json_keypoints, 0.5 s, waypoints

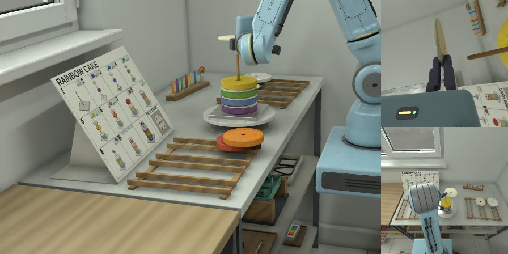R 455 -59 268, 50 -86 -5, 1 7 -100, 7. Base. Camera -19 1576 570, 35 -88 -31, -94 -35 -5
{"arm": {"points": [394.8, 44.9, 274.7, 454.7, -59.7, 281.8, 455.0, -57.9, 255.0]}, "base": [0.0, 0.0, 0.000]}

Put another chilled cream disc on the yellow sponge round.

{"arm": {"points": [395.2, 94.2, 255.6, 446.6, -14.9, 263.2, 446.4, -13.3, 235.0]}}
